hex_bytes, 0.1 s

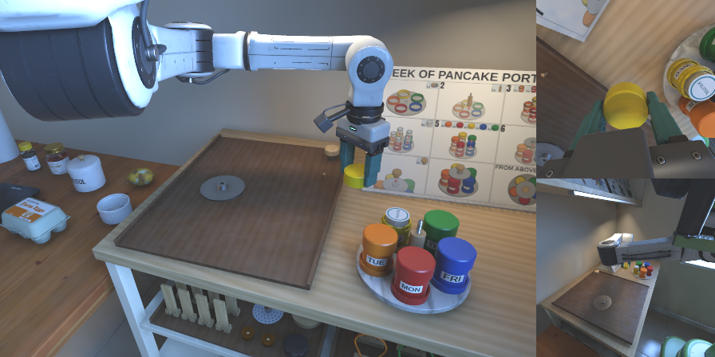R 166 414 659, 0 100 0, 54 0 -84, 57. Base. Camera 531, -3 54 84, 100 5 0

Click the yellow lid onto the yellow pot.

7F99158038057FF8506FC800800800
